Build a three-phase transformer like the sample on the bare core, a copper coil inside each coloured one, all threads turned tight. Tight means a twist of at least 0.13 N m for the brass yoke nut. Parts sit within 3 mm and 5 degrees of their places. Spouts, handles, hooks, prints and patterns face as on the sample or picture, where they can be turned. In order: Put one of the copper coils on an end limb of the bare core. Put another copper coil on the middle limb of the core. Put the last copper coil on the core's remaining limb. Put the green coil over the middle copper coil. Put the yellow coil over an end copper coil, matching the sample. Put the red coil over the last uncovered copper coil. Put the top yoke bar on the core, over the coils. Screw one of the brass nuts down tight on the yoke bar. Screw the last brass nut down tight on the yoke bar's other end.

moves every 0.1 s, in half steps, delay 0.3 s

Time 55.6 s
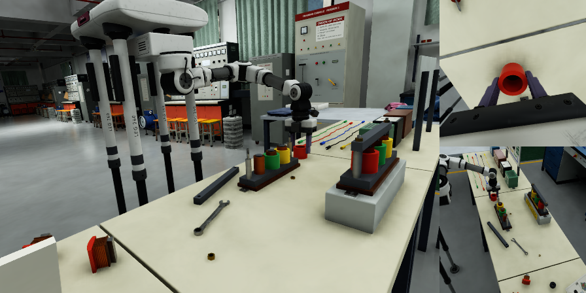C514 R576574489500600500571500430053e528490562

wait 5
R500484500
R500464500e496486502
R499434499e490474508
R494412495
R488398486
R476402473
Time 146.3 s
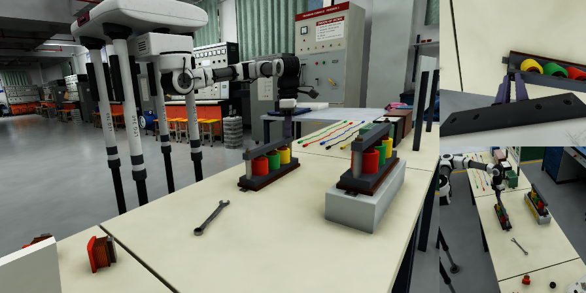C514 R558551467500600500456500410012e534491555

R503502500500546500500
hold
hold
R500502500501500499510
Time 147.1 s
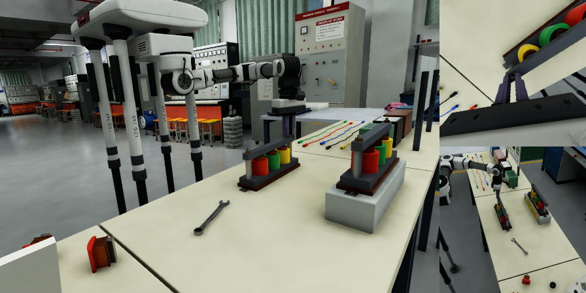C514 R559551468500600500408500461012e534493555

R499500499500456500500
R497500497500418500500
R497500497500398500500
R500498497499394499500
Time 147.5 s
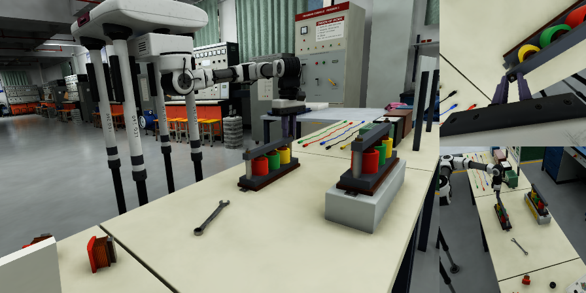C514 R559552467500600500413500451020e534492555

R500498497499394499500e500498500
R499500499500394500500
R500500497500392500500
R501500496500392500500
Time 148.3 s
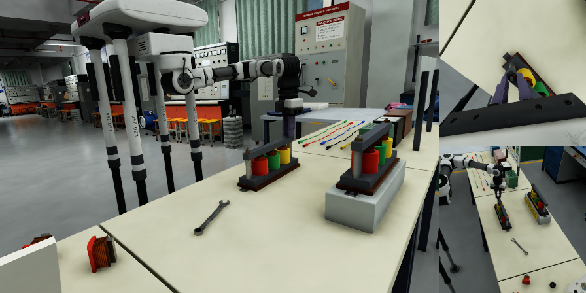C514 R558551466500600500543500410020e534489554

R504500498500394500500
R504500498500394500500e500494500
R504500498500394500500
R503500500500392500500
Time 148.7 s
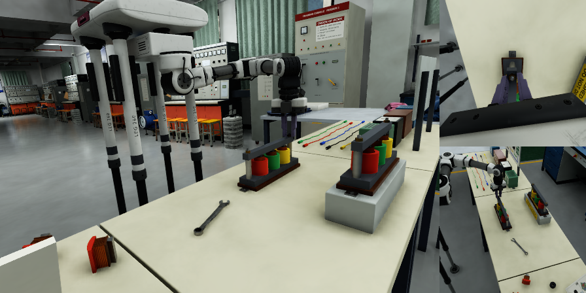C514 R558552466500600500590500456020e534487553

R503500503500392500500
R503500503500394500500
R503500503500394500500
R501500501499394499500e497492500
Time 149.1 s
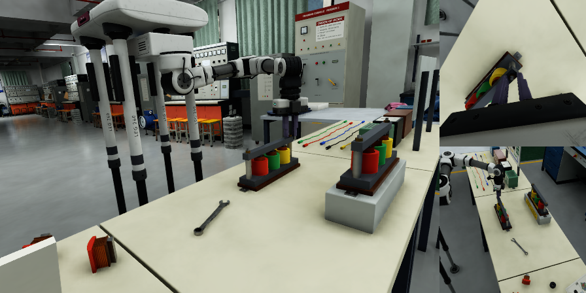C514 R559552466500600500592500539020e534485553

R500500503500392500500
R502500504500400500500
R501500501500436500500
R500500500500474500500
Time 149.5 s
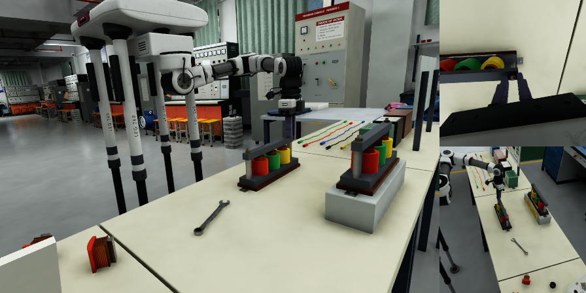C514 R560552466500600500540500592020e534482553

hold
R500500500500500500481
hold
hold
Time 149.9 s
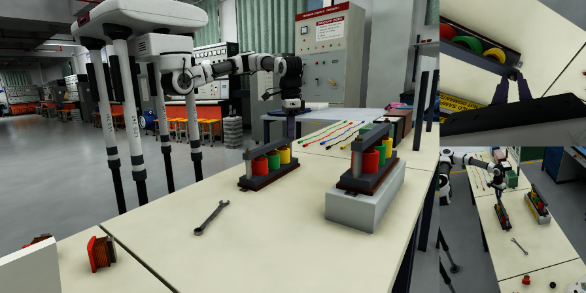C514 R560552467500600500512500599020e534481553

hold
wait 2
R500500500500508500500
R500500497500542500500
R500500497500580500500
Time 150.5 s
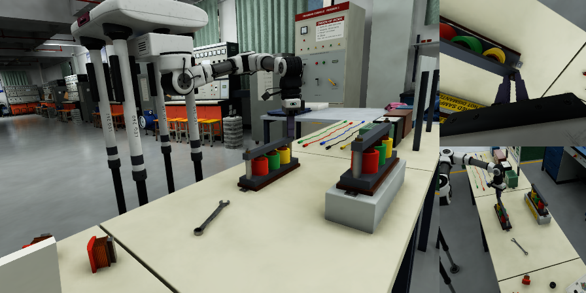C514 R560552467500600500512500599012e534481553

R498500496500602500500
R497500497500608500500
R497500497500608500500
R497500497500608500500
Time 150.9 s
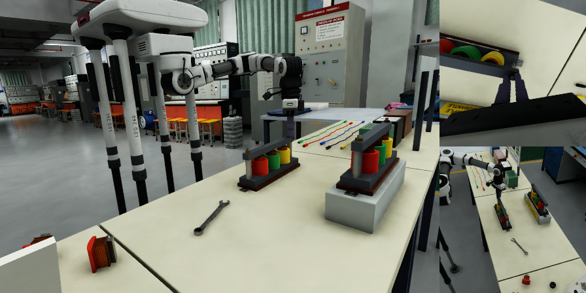C514 R560552466500600500548500588012e534483553

R499500499500606500500
R497500500500606500500
R497500500500608500500e500518506
R497500500500608500500
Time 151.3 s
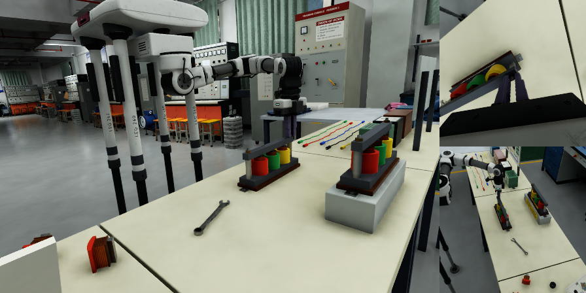C514 R559552466500600500592500539012e534485553

R497500500500606500500
R499500501500606500500
R499500501500608500500
R499500501500608500500
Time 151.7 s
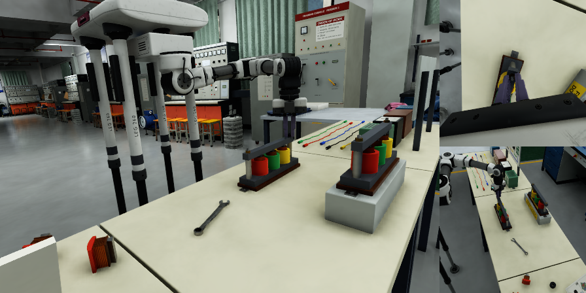C514 R559552466500600500593500464012e534488553

R500500503500608500500
R500500503500600500500
R501500501499566499500
hold
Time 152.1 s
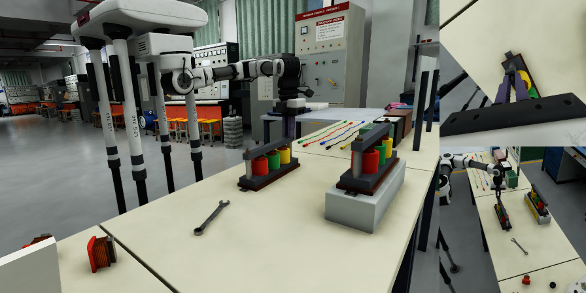C514 R558552466500600500535500406012e534489554

R501500499500508500500
hold
hold
R501500499499502499510
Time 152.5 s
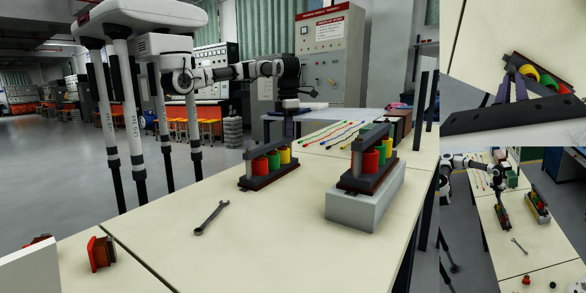C514 R558552467500600500498500400012e534490555

R501500499499502499508
hold
hold
hold
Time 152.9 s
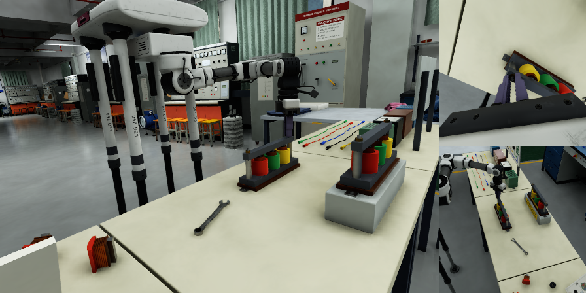C514 R558552467500600500498500400012e534490554

hold
hold
hold
R499478501
R500452500500500500540
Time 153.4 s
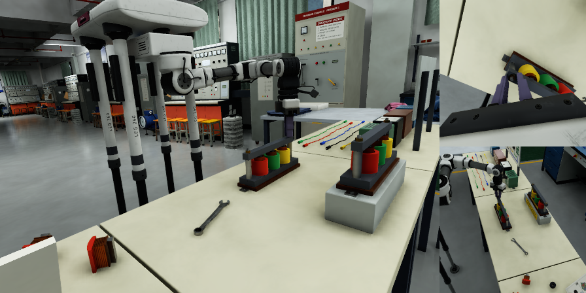C514 R558552467500600500497500400020e534490554

R500420500
R500406500
R500414500
R500438500
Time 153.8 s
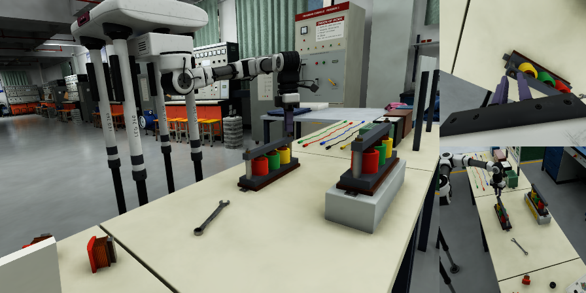C514 R558543467501600500497500400025e533486554

R500468500
hold
hold
hold
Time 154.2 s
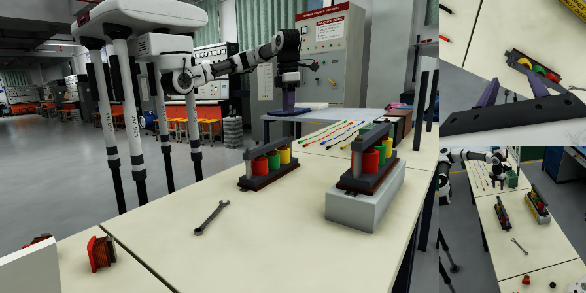C514 R558530467501600500497500400060e533480554

hold
hold
hold
hold
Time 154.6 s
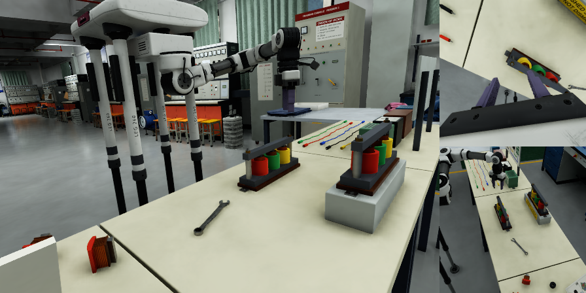C514 R558529467500600500497500400060e533479554

hold
hold
hold
hold
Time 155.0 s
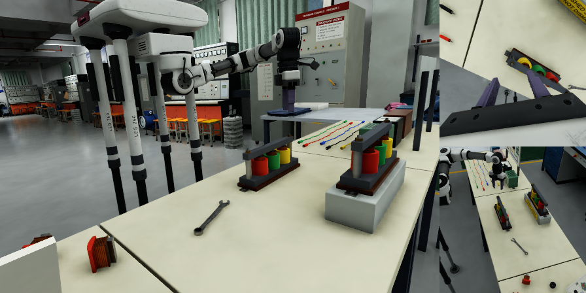C514 R558529467500600500497500400060e533479554

done
